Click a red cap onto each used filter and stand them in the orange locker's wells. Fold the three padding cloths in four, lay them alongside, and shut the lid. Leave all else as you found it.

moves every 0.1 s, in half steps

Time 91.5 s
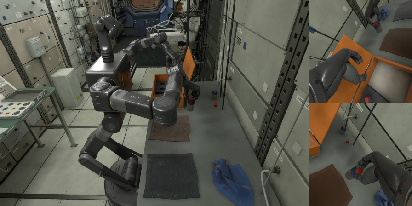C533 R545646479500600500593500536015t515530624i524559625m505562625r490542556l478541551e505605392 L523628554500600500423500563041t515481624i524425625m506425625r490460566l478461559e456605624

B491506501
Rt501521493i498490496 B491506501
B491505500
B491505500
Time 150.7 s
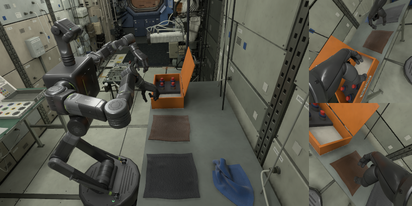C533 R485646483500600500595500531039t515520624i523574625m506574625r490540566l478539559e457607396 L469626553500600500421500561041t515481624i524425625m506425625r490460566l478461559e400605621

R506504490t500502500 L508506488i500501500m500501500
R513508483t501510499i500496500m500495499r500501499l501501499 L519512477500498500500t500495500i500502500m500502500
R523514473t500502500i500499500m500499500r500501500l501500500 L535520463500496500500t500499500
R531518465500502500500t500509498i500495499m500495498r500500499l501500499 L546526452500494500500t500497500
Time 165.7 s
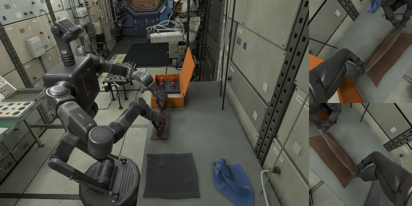C533 R495679455500600500597500525000t516537625i525551626m508549626r490543556l478542551e441624375 L501679505500600500410500543000t515464625i525452625m508452626r490457556l478458551e441646584

R490508500 L490506502
R494504500
L498502500
hold
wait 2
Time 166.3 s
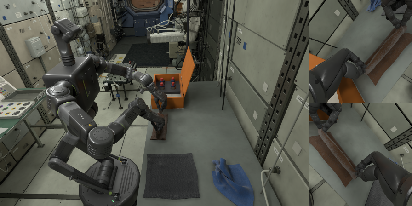C533 R494680455500600500597500525000t516537625i525551626m508549626r490543556l478542551e441625375 L500680505500600500410500543000t515464625i525452625m508452626r490457556l478458551e441646584

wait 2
R506498500 L504496500
R514492499 L512490498
R524484497 L524484497
R530480497 L530480497
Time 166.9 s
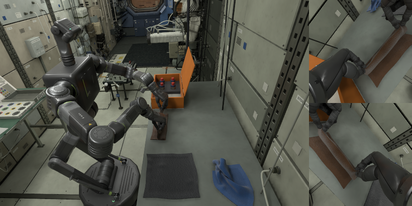C533 R497678454500600500597500525000t516537625i525551626m508549626r490543556l478542551e441624375 L502678504500600500410500543000t515464625i525452625m508452626r490457556l478458551e442645583

R538478496 L538478496
R544480496 L542478494
R548486494 L548484496
R550492494 L550492496
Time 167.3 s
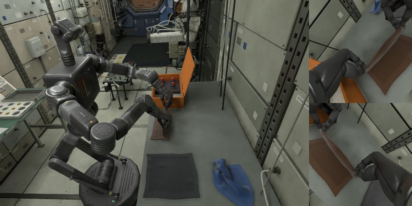C533 R505674453500600500597500525000t516537625i525551626m508549626r490543556l478542551e444621377 L511674504500600500410500543000t515464625i525452625m508452626r490457556l478458551e447643579

R550502494 L550502494
R550510494 L548510494
R550514492 L548516494e521490475
R548518494 L548518496
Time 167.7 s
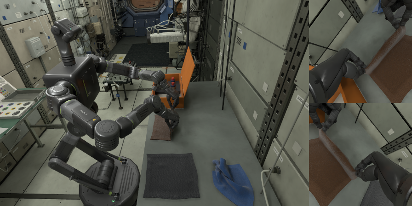C533 R516675452499600500597501525000t516537625i525551626m508549626r490543556l478542551e447621381 L521675502500600500410500543000t515464625i525452625m508452626r490457556l478458551e451641574

R546522494 L546522496
R542528494 L544526494
R538534493 L538534496
R534538495 L534538497
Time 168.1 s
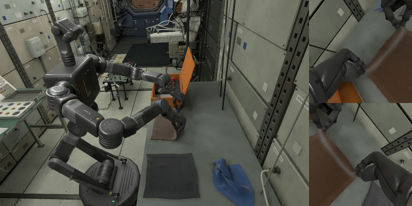C533 R524680451499600500597501525000t516537625i525551626m508549626r490543556l478542551e449623385 L530680501500600500410500543000t515464625i525452625m508452626r490457556l478458551e454641568

R532542495 L532542497
R530542497 L530544495
R528540495 L526540495
R524536497 L524536497
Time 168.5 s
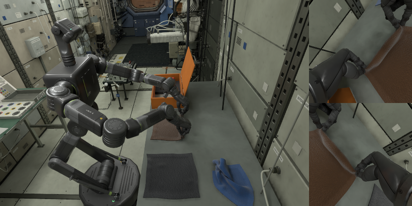C533 R531688450499600500597501525000t516537625i525551626m508549626r490543556l478542551e451626390 L537688501500600500410500543000t515464625i525452625m508452626r490457556l478458551e455643562

R518528497 L518528497
R512520498 L512520500
R506512498i496487495 L506512500
hold
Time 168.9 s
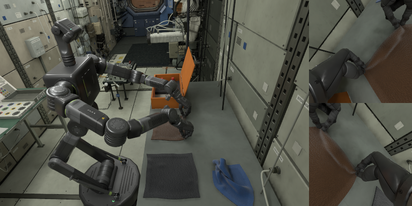C533 R534693450500600500597500525000t516537625i525551626m508549626r490543556l478542551e452628393 L540693500500600500410500543000t515464625i525452625m508452626r490457556l478458551e456643559

Rt501525490
Rt501526490
R498502500
hold
Ri494488495m497488493
R498502500
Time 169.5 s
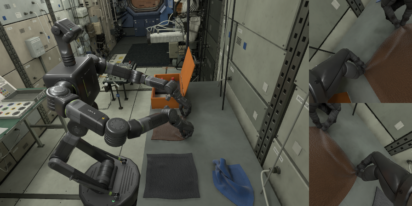C533 R534693450500600500597500525000t516537625i526550626m507549626r490543556l478542551e452628393 L540693500500600500410500543000t515464625i525452625m508452626r490457556l478458551e456643559

hold
Ri496486494m500488493
hold
hold
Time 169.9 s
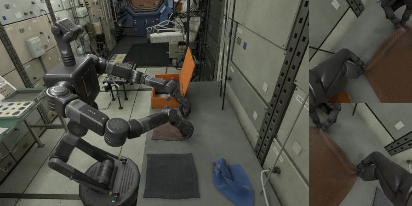C533 R534693450500600500597500525000t515538625i526548625m505548626r490543556l478542551e452628393 L540693500500600500410500543000t515464625i525452625m508452626r490457556l478458551e456643559

Ri494490495
hold
Rt502522491i495492497m500491494r499500500
Rt501507496i498503500m501503498r500499502l501499503
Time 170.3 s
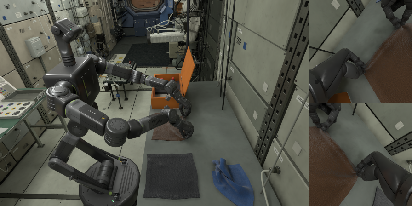C533 R534693450500600500597500525000t514538625i525550625m504549626r490543556l478542551e452628393 L540693500500600500410500543000t515464625i525452625m508452626r490457556l478458551e456643559

Rt501490499i500515501m502517500r500498505l501497505
Rt501484500i500520501m502520500r500498509l500498504
Rt500481501i499520499m503520500
Rt500490500i499511498m501509500l500500502
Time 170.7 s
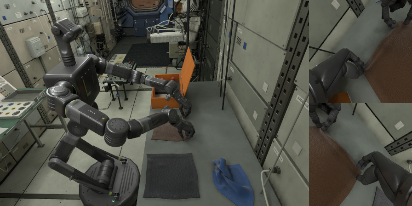C533 R534693449500600500597500525028t515525625i525568626m505568625r490540564l478539556e452628393 L540693500500600500410500543000t515464625i525452625m508452626r490457556l478458551e456643559

Rt500497500r500500502
hold
Ri500499500m500499500l501500502
hold
hold
Rl500500501
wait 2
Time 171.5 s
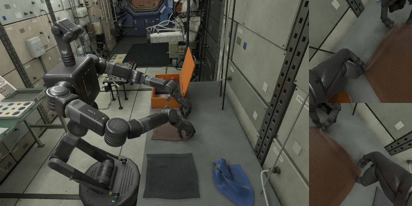C533 R534693449500600500597500525034t515522625i524571625m506571625r490540566l479539559e452628393 L540693500500600500410500543000t515464625i525452625m508452626r490457556l478458551e456643559

R498492500
R498480500
R498466500
R496456498
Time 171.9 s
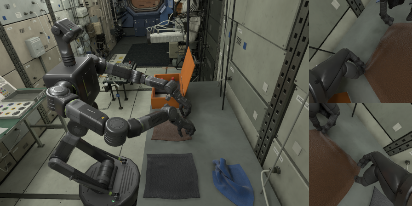C533 R534688449500600500597500525034t515522625i524571625m506571625r490540566l479539559e452627392 L540693500500600500410500543000t515464625i525452625m508452626r490457556l478458551e456643559

R494446494
R492442488
R489440486
R487442482
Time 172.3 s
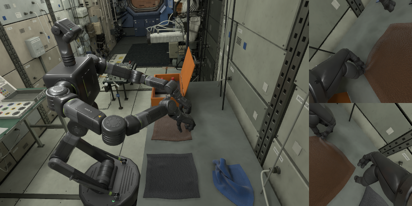C533 R533677447500600500597500525034t515522625i524571625m506571625r490540566l479539559e451621388 L540693500500600500410500543000t515464625i525452625m508452626r490457556l478458551e456643559

R487442482
R487444480
R487446484
R487454484
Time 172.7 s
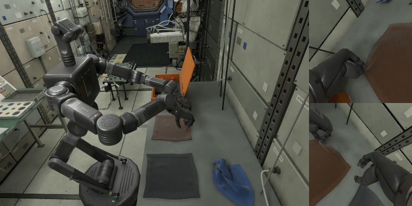C533 R531666444500600500597500525034t515522625i524571625m506571625r490540566l479539559e450616383 L540693500500600500410500543000t515464625i525452625m508452626r490457556l478458551e456643559

R490462488
R494474492
R496484498
hold
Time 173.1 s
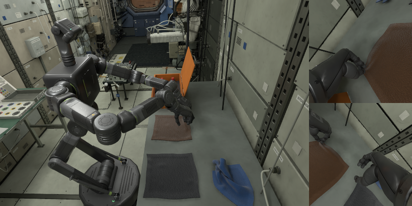C533 R530661442500600500597500525034t515522625i524571625m506571625r490540566l479539559e449613381 L540693500500600500410500543000t515464625i525452625m508452626r490457556l478458551e456643559

hold
R498502500
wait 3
R496502504504502502500
R494504510510504504500
R493506516516506505500
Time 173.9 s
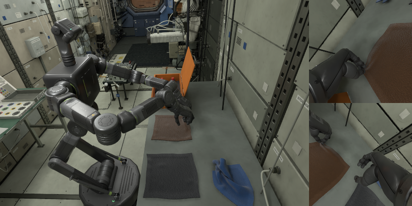C533 R529661443499600503597501524034t515522625i524571625m506571625r490540566l479539559e448614381 L540693500500600500410500543000t515464625i525452625m508452626r490457556l478458551e456643559

R489508522522508509500e500500500
R487506529529510513500e500496500
R485504535537514517500e498500498
R484504541543518518500e498504498
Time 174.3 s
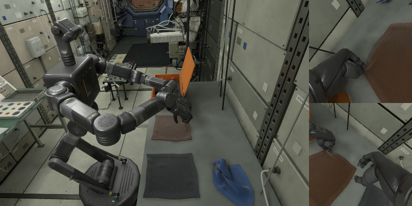C533 R527662449491597522598505517034t515522625i524571625m506571625r490540566l479539559e448614381 L540693500500600500410500543000t515464625i525452625m508452626r490457556l478458551e456643559

R484500545549522522500e498506498
R486494547555526526500e498508498
R490488546559530532500e498508498
R496480544565534535500e496508496
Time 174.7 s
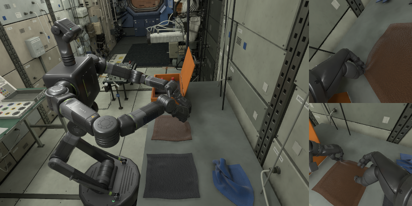C533 R524661459482580557598518504034t515522625i524571625m506571625r490540566l479539559e447616380 L540693500500600500410500543000t515464625i525452625m508452626r490457556l478458551e456643559

R502470540570540539500e496510496
R511464532572544541500t500501500e494510494
R521458523576548545500e494512496
R531456513580552549500e494512496
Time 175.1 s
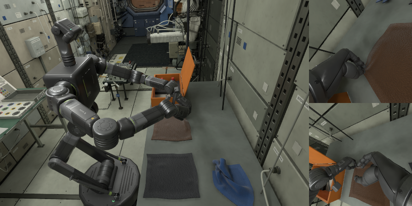C533 R527652467488539591588546492033t515523625i524571625m506571625r490540566l479539559e446618379 L540693500500600500410500543000t515464625i525452625m508452626r490457556l478458551e456643559

R542450502588556555500e496512498
R554448494592560558500e498516502
R563448485599564564500e500518506
R567452483607566570500e505520514
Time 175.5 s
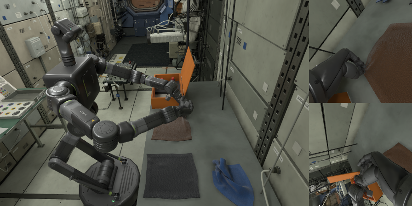C533 R539639467524479595560580502033t515523625i524571625m506571625r490540566l479539559e445621379 L540693500500600500410500543000t515464625i525452625m508452626r490457556l478458551e456643559

R566460487617566575500
R554474498617558579500
R538488510619550581500
R525502519617542581500
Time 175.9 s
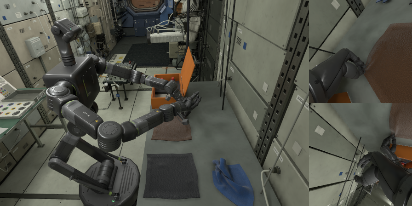C533 R552632463576450541524581553033t515523625i524571625m506571625r490540566l479539559e448626384 L540693500500600500410500543000t515464625i525452625m508452626r490457556l478458551e456643559

R511518528613536582500e518520539
R501528532609530582500e517514537
R493536534607528580500e515514535
R487544533605530582500e511516534
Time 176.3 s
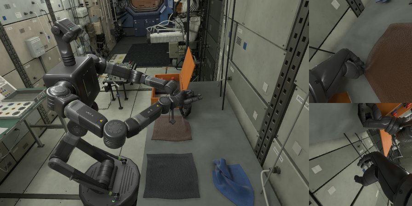C533 R555638467599490494508530595033t515523625i524571625m506571625r490540566l479539559e451630392 L540693500500600500410500543000t515464625i525452625m508452626r490457556l478458551e456643559

R483550527599532582500e509514530
R481552519593536580500e509510526
R480556507585542579500e507508520
R478556493577546577500e505504514
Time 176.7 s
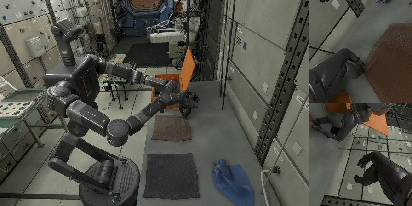C533 R551651471584551484531477592033t515523625i524571625m506571625r490540566l479539559e452633397 L540693500500600500410500543000t515464625i525452625m508452626r490457556l478458551e456643559

R475556475571552577500e502500508
R474554461559556574500e502498504
R474550449545554568500e502494498
R474544445532550561500e502492496
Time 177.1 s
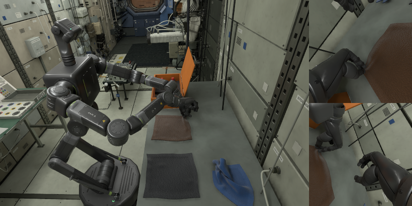C533 R545663464543590491575471560033t515523625i524571625m506571625r490540566l479539559e452634397 L540693500500600500410500543000t515464625i525452625m508452626r490457556l478458551e456643559

R474534445524544551500e500492492
R474528451518538541500e500492492
R476522459513530533500
R479514465509524528500
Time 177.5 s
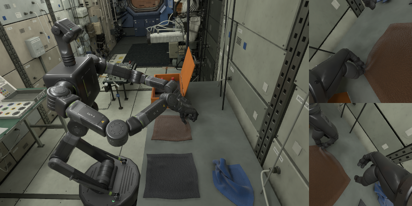C533 R539669455512599497593490534033t515523625i524571625m506571625r490540566l479539559e452633395 L540693500500600500410500543000t515464625i525452625m508452626r490457556l478458551e456643559

R483512475507518522500
R487508484505512514500
R492504492502506508500
hold
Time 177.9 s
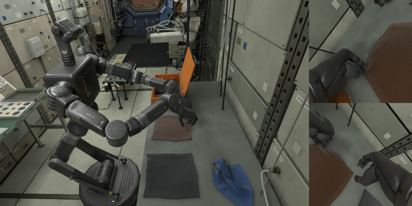C533 R536671451500600501597500525033t515523625i524571625m506571625r490540566l479539559e451632395 L540693500500600500410500543000t515464625i525452625m508452626r490457556l478458551e456643559

hold
hold
hold
R500516500
R500532502
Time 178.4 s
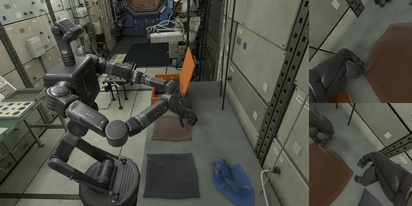C533 R536673451500600500597500525033t515523625i524571625m506571625r490540566l479539559e451633395 L540693500500600500410500543000t515464625i525452625m508452626r490457556l478458551e456643559

R502554502
R502564502
R502572502498502500500
R502568502
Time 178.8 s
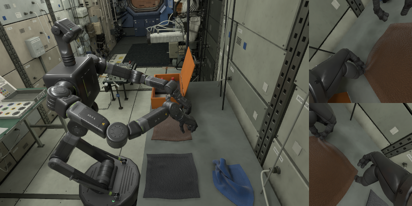C533 R537685451499600499597501525033t515523625i524571625m506571625r490540566l479539559e450637397 L540693500500600500410500543000t515464625i525452625m508452626r490457556l478458551e456643559

R502558502
R500546500
R498526500e500502502
hold
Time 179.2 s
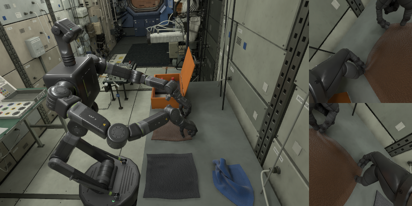C533 R537693451499600499597501524033t515523625i524571625m506571625r490540566l479539559e450641399 L540693500500600500410500543000t515464625i525452625m508452626r490457556l478458551e456643559

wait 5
R500500500
hold
hold
R498500500
hold
hold
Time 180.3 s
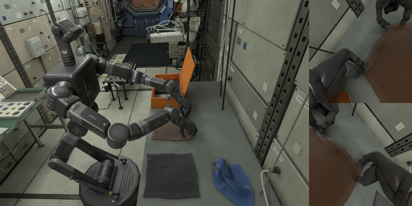C533 R538693451500600499597500524033t515523625i524571625m506571625r490540566l479539559e450640399 L540693500500600500410500543000t515464625i525452625m508452626r490457556l478458551e456643559

hold
R498504500
R498506500
R498508500
R498508500
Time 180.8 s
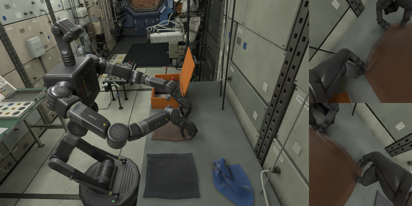C533 R538693451500600499597500524033t515523625i524571625m506571625r490540566l479539559e450641399 L540693500500600500410500543000t515464625i525452625m508452626r490457556l478458551e456643559

R496508500502500498500
R496510500
R498510500
R498510500
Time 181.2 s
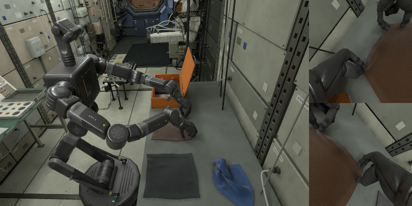C533 R538695451501600500597499524033t515523625i524570625m506571625r490540566l479539559e449641399 L540693500500600500410500543000t515464625i525452625m508452626r490457556l478458551e456643559

R498512500
R498500500i500501501
R498500500
Rt499500500
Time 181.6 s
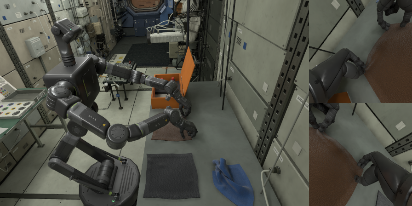C533 R538695451500600500597499524033t515523625i524571626m506571625r490540566l479539559e449641399 L540693500500600500410500543000t515464625i525452625m508452626r490457556l478458551e456643559

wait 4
R498504500
R498506500
hold
R498506500t500499499i500500499m500501500
hold
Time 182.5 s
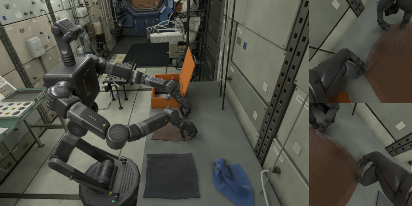C533 R538695451501600500597499524033t515523624i524571626m506571625r490540566l479539559e449642399 L540693500500600500410500543000t515464625i525452625m508452626r490457556l478458551e456643559

R498508500
Rt500499500i500501500
Rt501504500i500499500m500498500r500500499
Rt501511499i500495500m500495499r500500497l500500498
Rt502518496i499492499m500492498l501500497
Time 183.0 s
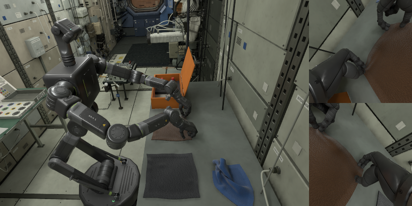C533 R538695451501600500597499524029t515525624i524570625m506569624r490540565l479539559e449642400 L540693500500600500410500543000t515464625i525452625m508452626r490457556l478458551e456643559

Rt501514497r500500497
Rt500505499m500497500r500500497l501501497
Rt499499501i500499500r500500497
Ri500499500m500499500r500500497l500500498
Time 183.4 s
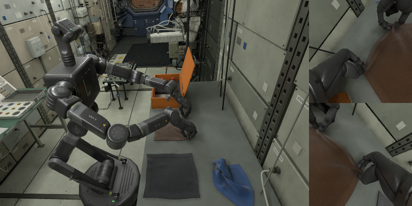C533 R538695451501600500597499524011t516537621i523563624m506563623r490540561l479540555e449642400 L540693500500600500410500543000t515464625i525452625m508452626r490457556l478458551e456643559

R496506498t500500501i500498500m500498500r500500497l500500498
Rl500500498
Rt500501500i500498500r500501497l500501498
R496508500t500501500i500498500m500498500l500501498
